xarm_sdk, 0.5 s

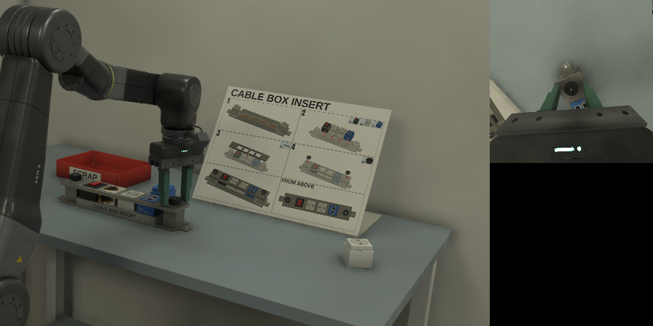R 463 282 916, 0 0 -100, -94 -34 0, 45. Base. Camera 30 -1039 1352, 40 89 -24, 92 -39 8
arm.set_servo_cartesian([462.9, 281.6, 915.8, -179.9, -0.2, -70.0])
arm.set_gripper_position(344)
base.move(0.0, 0.0, 0.0)

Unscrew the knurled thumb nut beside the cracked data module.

arm.set_servo_cartesian([462.7, 281.8, 914.9, -179.8, 0.3, -70.0])
arm.set_gripper_position(70)
base.move(-0.2, 0.0, 0.0)
